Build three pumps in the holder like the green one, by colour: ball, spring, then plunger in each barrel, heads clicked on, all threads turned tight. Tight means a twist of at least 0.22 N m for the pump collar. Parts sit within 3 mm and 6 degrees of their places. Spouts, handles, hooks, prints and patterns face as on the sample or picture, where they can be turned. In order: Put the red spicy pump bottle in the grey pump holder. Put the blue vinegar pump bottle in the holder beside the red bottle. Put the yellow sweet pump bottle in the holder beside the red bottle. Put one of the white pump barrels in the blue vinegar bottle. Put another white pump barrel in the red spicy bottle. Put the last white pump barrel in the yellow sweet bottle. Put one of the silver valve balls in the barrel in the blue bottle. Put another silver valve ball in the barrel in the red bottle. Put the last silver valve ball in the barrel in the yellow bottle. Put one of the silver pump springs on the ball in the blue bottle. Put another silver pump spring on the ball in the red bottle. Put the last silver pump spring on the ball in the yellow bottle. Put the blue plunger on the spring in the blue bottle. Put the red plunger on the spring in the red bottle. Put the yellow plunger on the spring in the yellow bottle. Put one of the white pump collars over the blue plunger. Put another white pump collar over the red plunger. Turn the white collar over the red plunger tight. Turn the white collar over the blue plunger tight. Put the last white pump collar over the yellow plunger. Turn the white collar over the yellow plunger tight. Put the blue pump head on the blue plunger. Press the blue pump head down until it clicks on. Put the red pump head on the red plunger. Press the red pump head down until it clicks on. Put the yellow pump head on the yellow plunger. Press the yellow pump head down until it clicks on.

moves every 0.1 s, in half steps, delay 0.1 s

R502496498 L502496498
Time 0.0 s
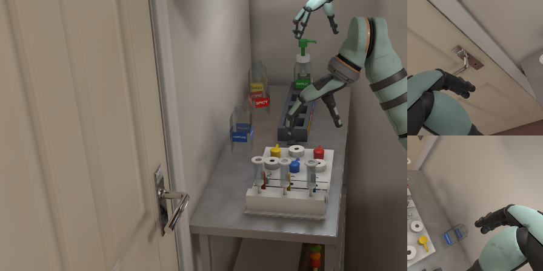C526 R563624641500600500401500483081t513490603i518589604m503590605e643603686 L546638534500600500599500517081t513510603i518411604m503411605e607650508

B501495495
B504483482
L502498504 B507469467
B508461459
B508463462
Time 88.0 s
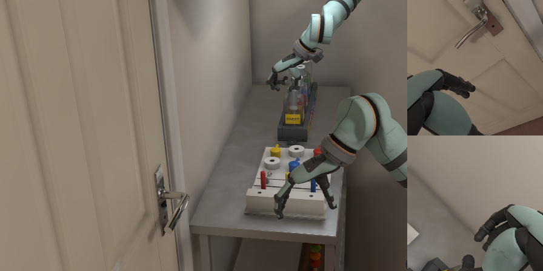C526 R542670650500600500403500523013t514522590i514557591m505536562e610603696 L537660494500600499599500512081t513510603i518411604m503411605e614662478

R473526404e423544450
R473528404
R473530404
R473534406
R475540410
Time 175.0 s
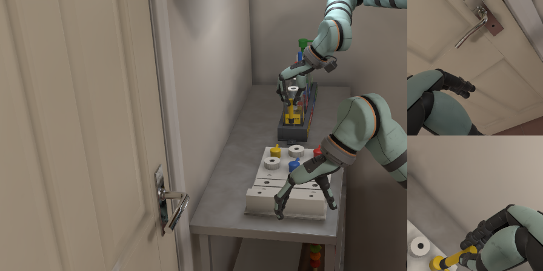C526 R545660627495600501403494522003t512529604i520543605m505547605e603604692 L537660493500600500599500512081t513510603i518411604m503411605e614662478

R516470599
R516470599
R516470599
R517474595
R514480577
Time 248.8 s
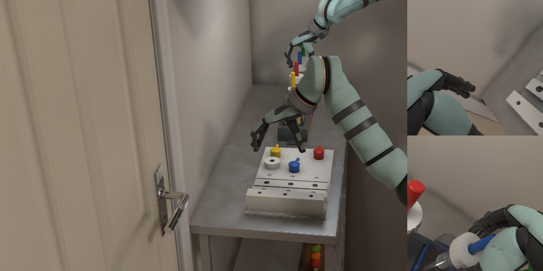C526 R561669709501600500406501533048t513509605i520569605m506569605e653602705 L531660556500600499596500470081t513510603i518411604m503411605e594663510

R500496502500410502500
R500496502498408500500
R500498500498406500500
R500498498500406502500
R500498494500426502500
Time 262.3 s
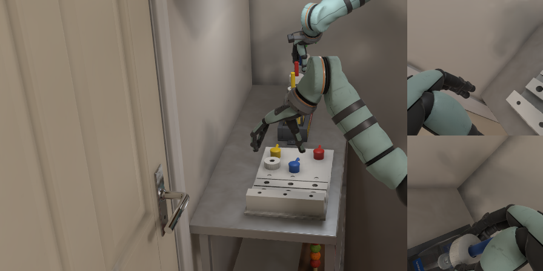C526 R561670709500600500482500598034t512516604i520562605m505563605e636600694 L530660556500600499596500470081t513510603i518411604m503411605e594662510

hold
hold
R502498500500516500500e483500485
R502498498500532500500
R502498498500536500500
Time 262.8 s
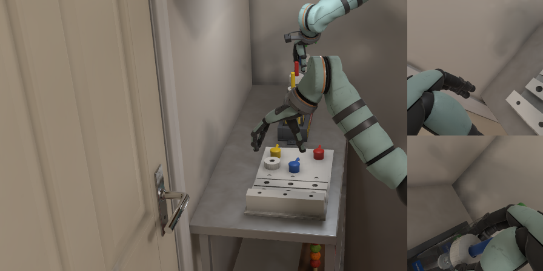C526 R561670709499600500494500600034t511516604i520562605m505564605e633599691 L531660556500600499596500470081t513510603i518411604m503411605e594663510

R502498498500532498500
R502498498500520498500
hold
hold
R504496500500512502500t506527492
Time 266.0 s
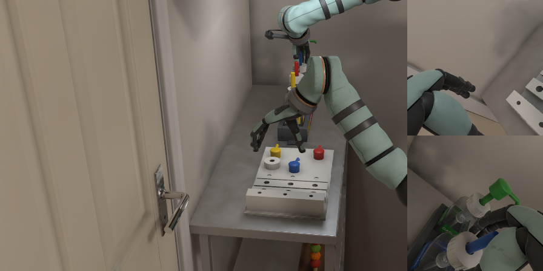C526 R561670709500600500543500590051t513508604i520571605m505571605e623604680 L530660556500600499596500470081t513510603i518411604m503411605e594663510

hold
R502498500
hold
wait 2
R502470500
R502442500t500498500i500502500m500502500
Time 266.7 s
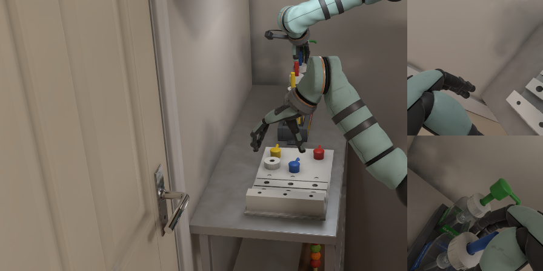C526 R561666709500600500543500590051t513507604i520571605m505571605e623603680 L530660556500600499596500470081t513510603i518411604m503411605e594663510

R502428498
R496428496500496500500m500501500
R479440481500486500500
R462458462500476500500
R455482441500468500500
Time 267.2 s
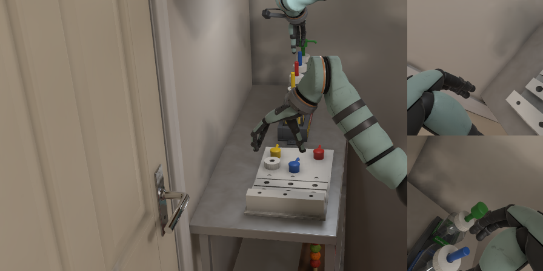C526 R556652705500600500533500594054t513506604i520572605m505573605e622595679 L531660556500600499596500470081t513510603i518411604m503411605e594663510

R458502428500464500500
R464514426500462500500
R470518428500462500500e489504479
R474522430500464500500e489504479
R478522435500464500500e489510481
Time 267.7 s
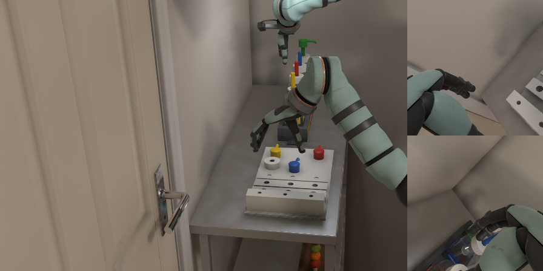C526 R545656685500600501498499600054t513506604i520572605m505573605e618596673 L530660555500600499596500470081t513510603i518411604m503411605e594663510

R478522437498462502500
R480522437498462502500
R482528437500464500500
R481526439500464500500
R483526439498462502500
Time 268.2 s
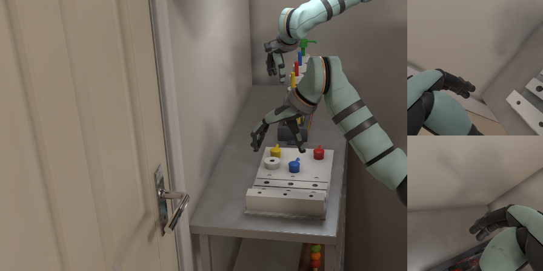C526 R538664667501600501463500593054t513506604i520572605m505573605e616600669 L530660555500600499596500470081t513510603i518411604m503411605e594663510

R483526441498462502500
R485528441500464500500
R485528439500464500500
R486528437500462502500
R486528437500462502500
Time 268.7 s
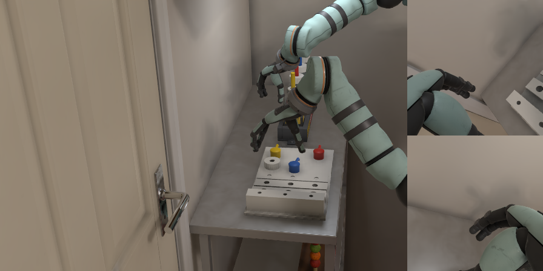C526 R533674648500600501430500571054t513506604i520572605m505573605e614606664 L530660555500600499596500470081t513510603i518411604m503411605e594663510

R487530437498464500500
R490532435498464500500e492522469
R490534431500462502500
R490534429500462502500
R494538428498464500500
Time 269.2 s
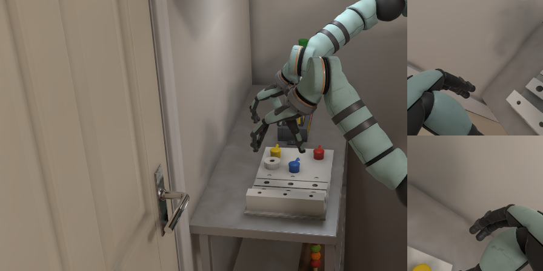C526 R529684629500600501409500542054t513506604i520572605m505573605e612613655 L530660555500600499596500470081t513510603i518411604m503411605e594663510

R498540424498464500500
R510532436500470502500
R519522455500480502500
R515510475500490502500
R506502492498496500500
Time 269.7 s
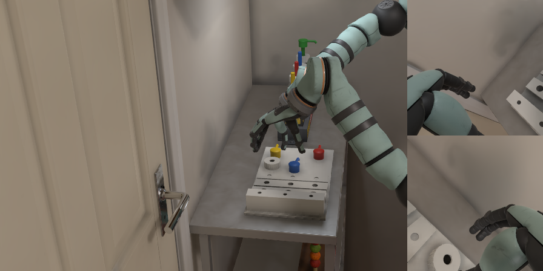C526 R530691616500600501403500523054t513506604i520572605m505573605e612619649 L530660555500600499596500470081t513510603i518411604m503411605e594663510

hold
hold
R504496502
hold
R504508502
R504532502
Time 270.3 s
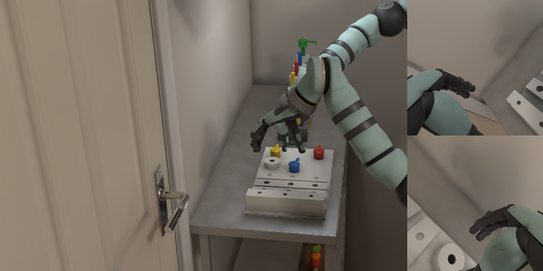C526 R530692616500600500403500522054t513506604i520572605m505573605e612620648 L530660555500600499596500470081t513510603i518411604m503411605e594663510

R504544502
R504540500
R502526500
R504510500
hold
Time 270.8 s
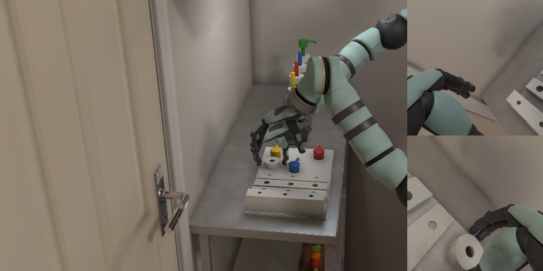C526 R530702616500600500403500522054t513506604i520572605m505573605e613627644 L530660555500600499596500470081t513510603i518411604m503411605e594663510

hold
Rt500507500i500494500m500494500
Rt500513500i500488500m500489500
Rt500508500i500491500m500491500
Rt500505500i500499500m500498500
Rt501509499i499498500m500498499
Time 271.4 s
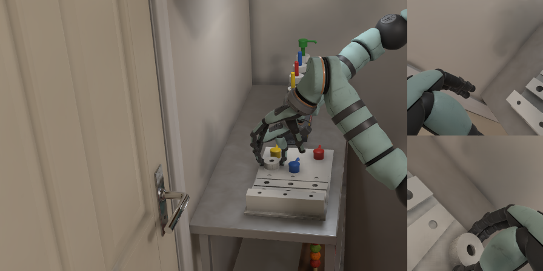C526 R530702616500600500403500522038t512513604i520564605m505564606e613627644 L530660555500600499596500470081t513510603i518411604m503411605e594663510

Rt501514498i499495499m500496498
Rt501512498
Rt501513498i500492499m500493499
Rm500493499
hold
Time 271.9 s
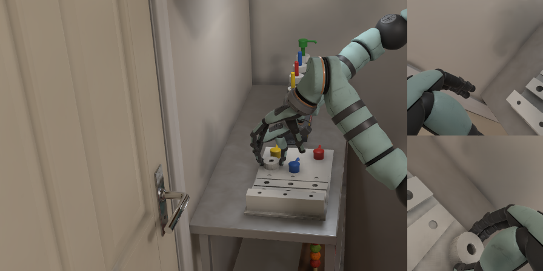C526 R530702616500600500403500522036t513516604i520564605m506564605e613627644 L530660555500600499596500470081t513510603i518411604m503411605e594663510

hold
hold
R504496502
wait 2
R506470506500494500500e495474522
R509442515500488500500
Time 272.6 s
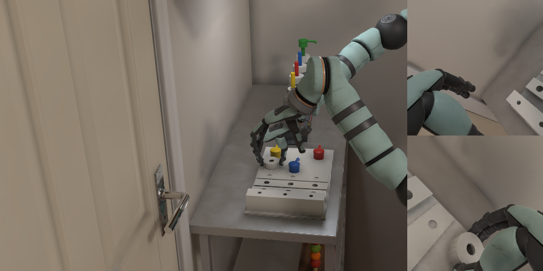C526 R531699616500600500402500521036t513516604i521564605m506564605e612624646 L530660555500600499596500470081t513510603i518411604m503411605e594663510

R516428533500480500500
R521420547500470500500
R525422555500464500500
R525428555500464500500
R525436553500464500500e528454568
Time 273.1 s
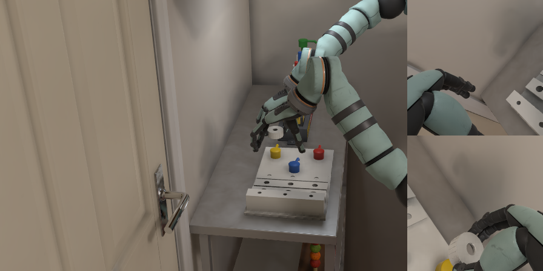C526 R536678630499600501400500490036t513516604i521564605m506564605e617610669 L530660556500600499596500470081t513510603i518411604m503411605e594663510

R525438553500464500500
R525440553500466498500
R523442553498466498500
R525442555498464500500
R525442557500464500500
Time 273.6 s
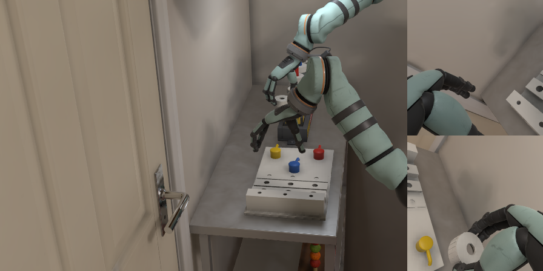C526 R541664643499600500408500461036t513516604i521564605m506564605e626601684 L530660555500600499596500470081t513510603i518411604m503411605e594663510

R527442560500464498500
R527442560500464500500
R528440564500464500500
R528440566500468498500
R525450555500474500500
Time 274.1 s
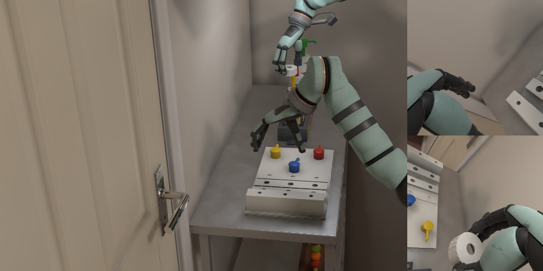C526 R549647661500600500427500431036t513516604i521564605m506564605e635600693 L530660556500600499596500470081t513510603i518411604m503411605e594663510

R520464541500482500500
R511480523500490498500
hold
R502496498500500500500
hold
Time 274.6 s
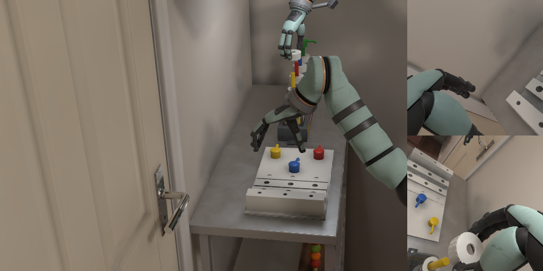C526 R551644666500600500432500427036t513516604i521564605m506564605e637600695 L530660556500600499596500470081t513510603i518411604m503411605e594663510

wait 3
R502498498
hold
R502498498
hold
hold
R502524502
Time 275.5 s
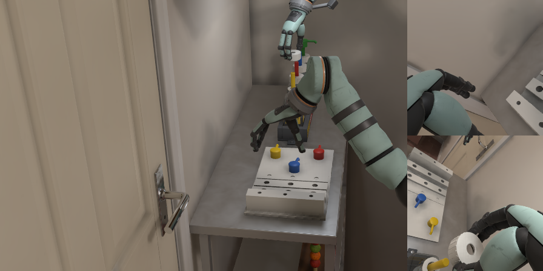C526 R551644665500600500432500427036t513516604i521564605m506564605e637600695 L530660556500600499596500470081t513510603i518411604m503411605e594663510

R502552504500500498500
R502558504e492528494
R502552502e494524494
R502540500
R502526498
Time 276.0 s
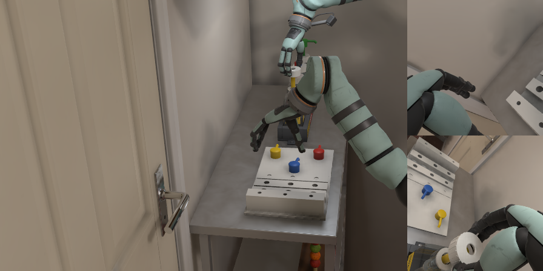C526 R550660666501600500432501427036t513516604i521564605m506564605e636607694 L530660556500600499596500470081t513510603i518411604m503411605e595662510

R504512498
hold
hold
R502500498
R502516496t500515497i499492499
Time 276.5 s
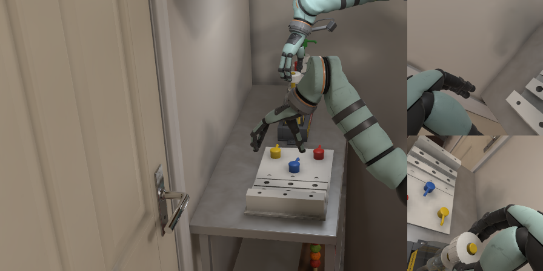C526 R550661666501600500432501427036t513516604i521564605m506564605e636608693 L530660556500600499596500470081t513510603i518411604m503411605e595662510

R504532496
R504534498
R504526498
R504514498
R502502498500502500500
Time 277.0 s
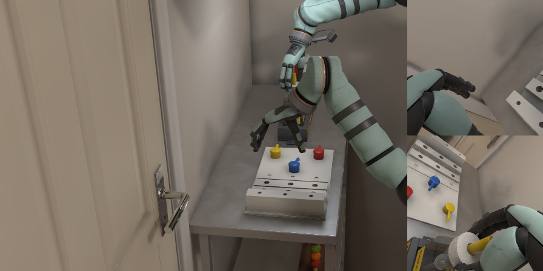C526 R551669666501600500432501427036t512516604i520564605m506564605e636613693 L530660556500600499596500470081t513510603i518411604m503411605e595662510

R502500500500516500500
R502500500500534500500
R502500500502558500500
R504502500502580500500t503515497e509436513
R506502498500588500500
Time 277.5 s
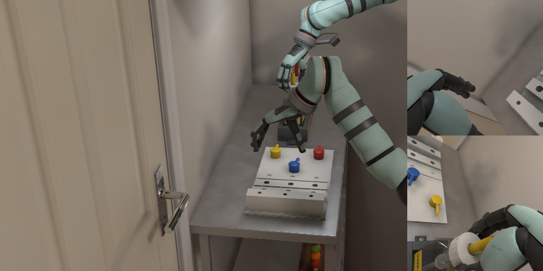C526 R551669666501600501408501462036t511516604i521564605m506564605e639604696 L531660556500600499596500470081t513510603i518411604m503411605e594662510

R506502498500590500500
R504500498500594500500
R502500498500598500500
R502502498502602500500
R502500498502604500500
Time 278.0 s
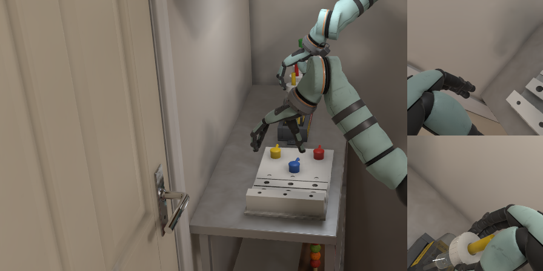C526 R551669665501600499418501557036t512516604i521564605m506564605e631597690 L530660556500600499596500470081t513510603i518411604m503411605e594663510

R502500498502606500500e440492431
R502500496502604500500t504515497i498492499
R502500498502604500500
R502500498502604498500
R502500498502584498500
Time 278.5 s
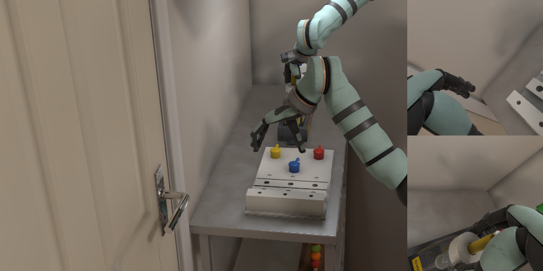C526 R551669665501600500501500600036t513516604i520564606m506564605e616597669 L530660555500600499596500470081t513510603i518411604m503411605e594663510

R502500498502544500500
hold
hold
R504498502t501512498i499493499m500495499
R502496502500498502500t500504500i500497500m500498500
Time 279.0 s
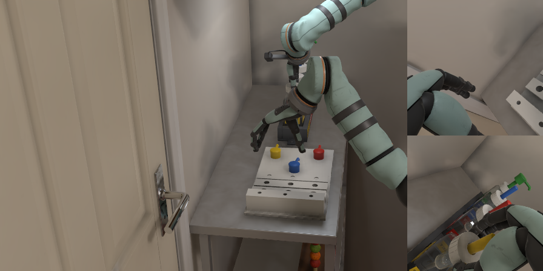C526 R551669665501600500512500599036t513516604i520564606m506564605e614599664 L531660555500600499596500470081t513510603i518411604m503411605e594663510

R502498502500494502500t500499500i500501500m500501500
R502498502500490500500t500499500m500501500
R504496502500474500500t500499500i500502500m500502500
R504496502500452500500t500498500i500502500m500503500
R502496502500432500500t500495500i500505500m500505500
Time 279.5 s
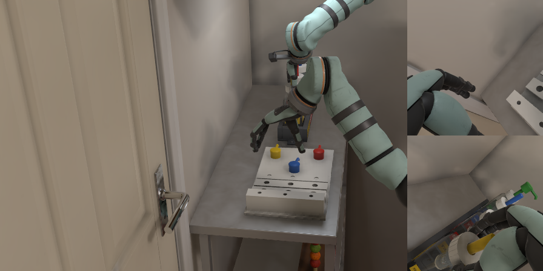C526 R551669665500600501490499599041t513513605i520567606m506566605e617597670 L530660555500600499596500470081t513510603i518411604m503411605e594663510

R502496500498416500500i500503500m500503500
R504498502498408500500e546500569
R504498502500408502500
R504496500500408500500
R502496500498406500500t499500500
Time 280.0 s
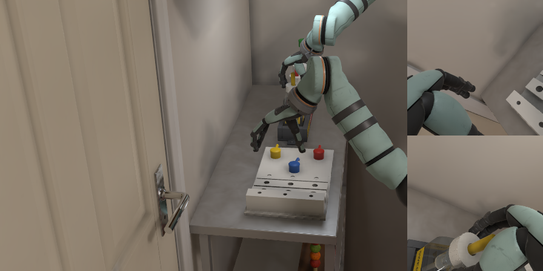C526 R551669665501600501418500558048t513509605i520570606m506569605e630597688 L530660556500600499596500470081t513510603i518411604m503411605e594663510

R502498500498406500500
R502498500498408500500e532502528
R502498502498410500500
R500496502498414502500e515530513
R498496500498414502500e508566506
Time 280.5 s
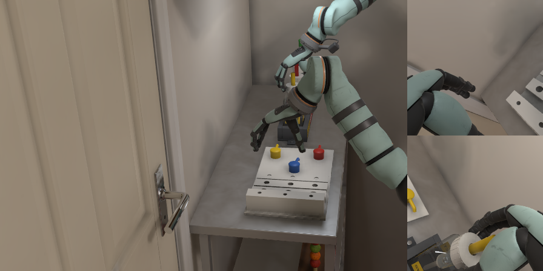C526 R551669665500600501406501467048t512509605i520570606m506569605e638600696 L530660556500600499596500470081t513510603i518411604m503411605e594663510

R500496500498410500500
R502498500500408500500
R502498498500408502500
R502498496498428502500
R502498496500456500500t500502500i500499500m500498500
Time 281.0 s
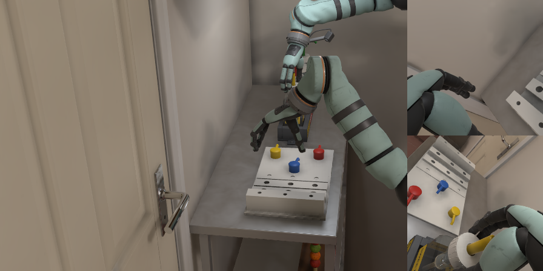C526 R550669665500600499452499412048t512509605i520570606m506569605e631615688 L530660556500600499596500470081t513510603i518411604m503411605e594663510

R504496498502478500500t500505500i500494500m500495500
R504496498502492500500i500490500m500495500
Rt500505500i500495500m500495500
R504498500500502500500t500501500i500498500m500495500
R504498500500514500500t500502500i500497500m500499500
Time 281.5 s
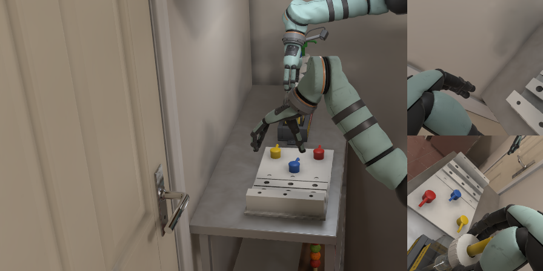C526 R551669665500600500461500408038t512512605i520564606m505563605e629616686 L530660556500600499596500470081t513510603i518411604m503411605e594663510

R502500500500530500500t501508499i500494499m500498499
R502500500500558500500t501512498i500493498m500497498
R502500502502586500500t502512498e542462544
R504498502500594500500t502512498i499493499m500496499
R504498500498590502500t502513498i498492499m499495499
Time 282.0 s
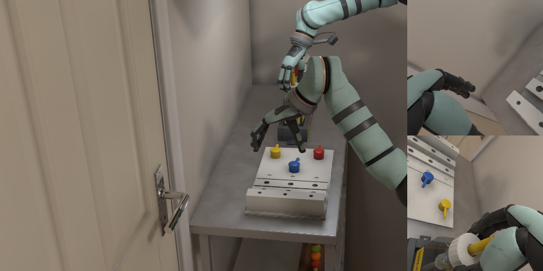C526 R551669666501600501411501455036t512514604i521563605m506563605e638608695 L531660556500600499596500470081t513510603i518411604m503411605e594663510

R502498498500586500500t503514498i498491499m499494499
R504500498500584500500
R502498498500586502500i499491498m500494499
R502498500500594502500
R502498500500600500500
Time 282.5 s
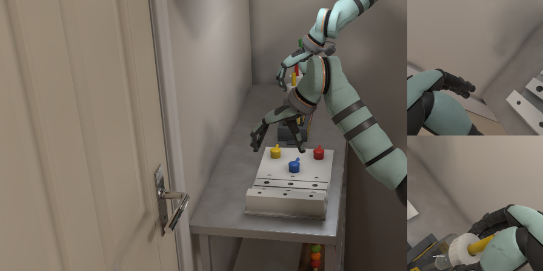C526 R551669665500600500404500528036t512514604i520562605m505562605e635598693 L530660556500600499596500470081t513510603i518411604m503411605e594663510

R502498500500602500500e447494447
R502498500502602500500
R502498498502602500500
R502498498500604498500
R502498498500604498500
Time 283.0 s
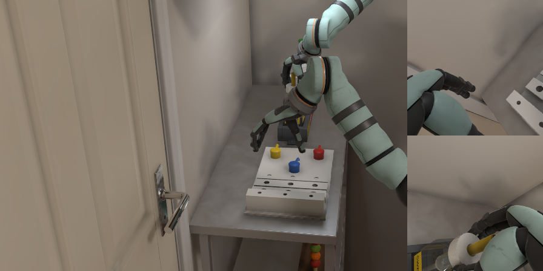C526 R551670666500600500479500598036t513514604i520562605m505562605e620597676 L530660555500600499596500470081t513510603i518411604m503411605e594663510

R504498498502592498500
R504498498500554500500
R504496498500518500500
Rt502512498i499493499m500496499
R504498500t502509498i499494499m500497499
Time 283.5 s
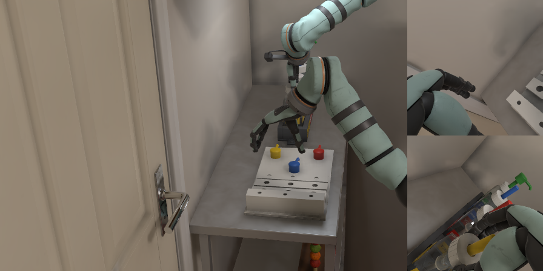C526 R551669665500600500512500599036t513514604i520562605m505562605e614599665 L530660556500600499596500470081t513510603i518411604m503411605e594663510

hold
Rt501506500i499496500m500498500
R502496500500498500500t500501500i500499500m500499500
R502496500500496500500t500499500i500501500m500501500
R504498500500494500500t500499500i500501500m500501500
R504498500500486500500t500499500i500502500m500502500
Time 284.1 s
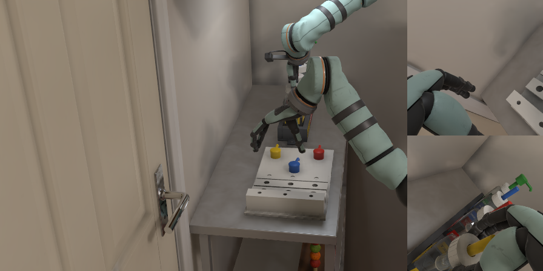C526 R551669665500600501510499599039t512512604i520564606m505563605e615599666 L530660555500600499596500470081t513510603i518411604m503411605e594663510

R504496500500468500500t500498500i500503500m500503500
R504496502498448500500t500496500i500505500m500505500e522484541
R502496502498426500500t500497500
R502496500500412500500m500503500
R504496500500408500500
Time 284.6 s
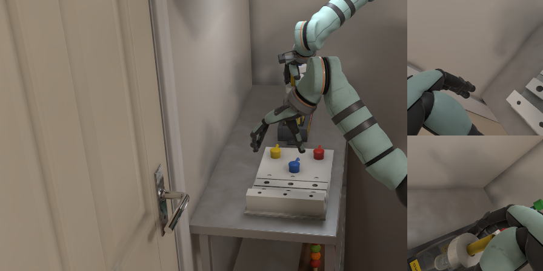C526 R551669665500600500462500593047t512509604i520569606m505569605e622596678 L530660555500600499596500470081t513510603i518411604m503411605e594663510

R502496502498408500500
R502498502498406500500
R502498500498406502500e547508549
R502498500498408502500
R502498500498408500500
